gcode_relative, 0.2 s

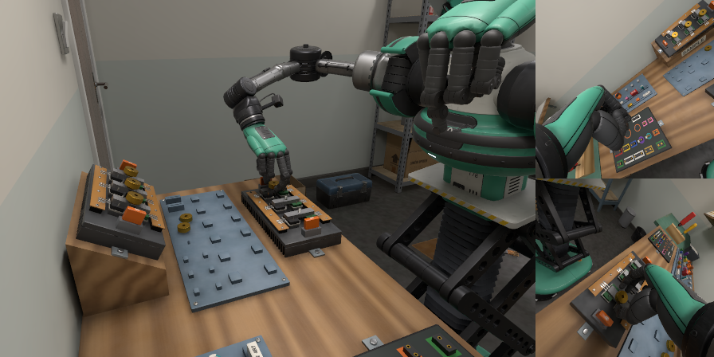R 430 -193 70, 0 1 -100, -28 96 1, 32, tips 15 23 124, 24 70 126, 7 71 125, -10 40 66, -22 39 60. L 432 243 305, 0 0 -100, -100 1 0, 0, tips 21 -44 81, 17 -48 125, 6 -43 74, -10 -40 66, -22 -38 60. Base. Camera 736 500 387, -36 -85 -38, -92 39 0

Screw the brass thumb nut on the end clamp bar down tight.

T1 G91 G1 X-0.3 Y-2.2 Z-1.3 A-0.7 B-0.2 C10.7 S28.1
T1 M100 (thumb) 0.1 3.2 1.0
T1 M100 (index) 0.0 -5.2 0.0
T1 M100 (middle) 0.0 -2.9 1.0
